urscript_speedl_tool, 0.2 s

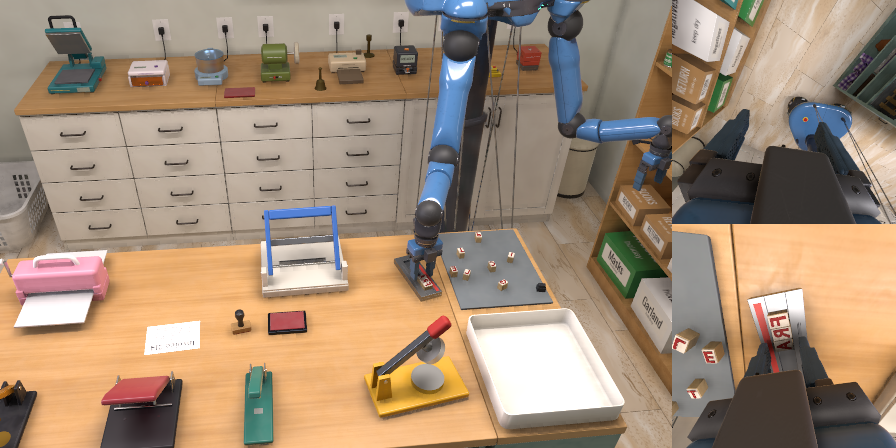R 262 1219 1384, -1 100 0, -93 -1 -36, 42. L 1107 1165 1806, 0 100 0, -90 0 -44, 94. Base. Camera 1266, 0 60 80, 100 0 0

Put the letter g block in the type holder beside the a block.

speedl(in_tool([0.007, -0.020, -0.074, 0.00, 0.00, -0.02]), a=5) # right
rq_move(141) # right
speedl(in_tool([0.000, 0.000, 0.000, 0.00, 0.00, 0.00]), a=5) # left
rq_move(0) # left
set_base([0.000, 0.000, 0.00])
